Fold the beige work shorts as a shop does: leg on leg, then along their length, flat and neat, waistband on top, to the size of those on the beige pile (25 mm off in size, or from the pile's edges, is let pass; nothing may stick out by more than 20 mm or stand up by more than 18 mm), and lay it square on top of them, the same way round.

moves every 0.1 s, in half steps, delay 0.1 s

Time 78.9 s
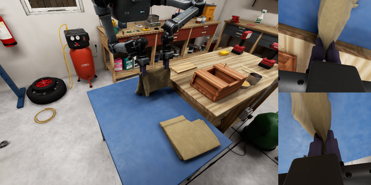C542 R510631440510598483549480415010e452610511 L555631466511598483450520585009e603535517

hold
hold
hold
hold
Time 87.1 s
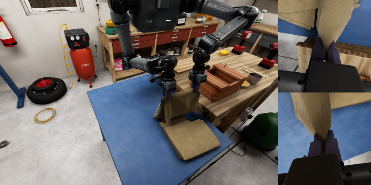C542 R542631378507598481537480409010e486610453 L590631397508598481463520591009e643535444

R515500491 L514500493499498502500
R515502489 L513504490497498500500
R514508486 L513508487
R513514485498500499500 L513514485
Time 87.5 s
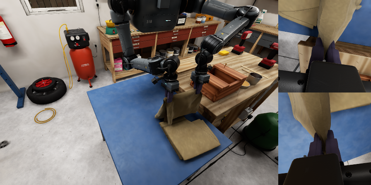C542 R545632376508598481538479410010e487609450 L593632395508598480462521590009e644535445

R510518482 L511518483498502499500
R511518480497500500500 L511518483
R511516480 L512514479498500499500
R511512478498500499500 L512512476
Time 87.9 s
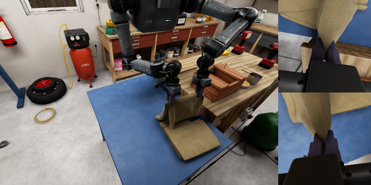C542 R547636372508598480538478410010e486609446 L596636391509598480463522590009e644538445

R512510476 L512510476
R510508475 L510508475
R510508475 L509508474
R509510474 L509510474
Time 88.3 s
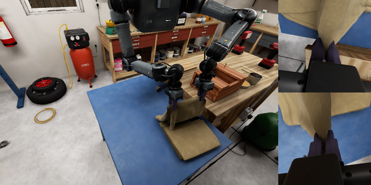C542 R550638366509597479538478410010e487608441 L598638386509598480463522590009e642539443

R510512475 L509512476e491502492
R509512476 L511512478e491502492
R509512476 L510512475e491502492
R509514476 L511514478
